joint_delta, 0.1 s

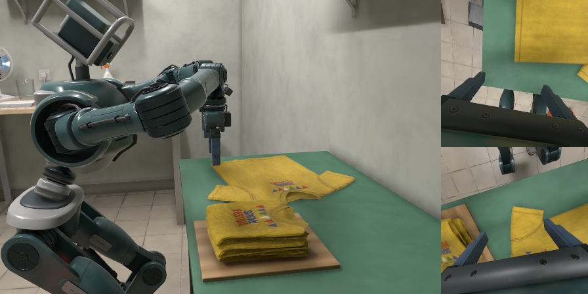R joints 107 43 -88 114 -73 97 -108, 389 -148 932, 0 0 -100, 0 100 0, 110. L joints 107 45 -88 115 107 -98 71, 384 161 932, 0 0 -100, 0 -100 0, 110. Torso joints 252. Base. Camera 323 -1084 1200, 9 96 -26, 100 -9 -2

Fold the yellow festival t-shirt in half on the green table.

R495498494489492496524495 L491497501495492501462495
